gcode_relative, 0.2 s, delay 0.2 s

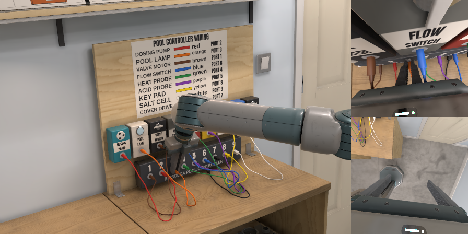R 424 -377 560, 0 0 -100, 0 -100 0, 128. L 818 326 63, 43 0 -91, 0 -100 0, 10. Base. Camera -644 1184 783, 82 -49 -29, -53 -85 -5

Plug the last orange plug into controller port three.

T2 G91 G1 X-6.5 Y0.0 Z-0.8 A0.0 B0.0 C0.0 S20.4
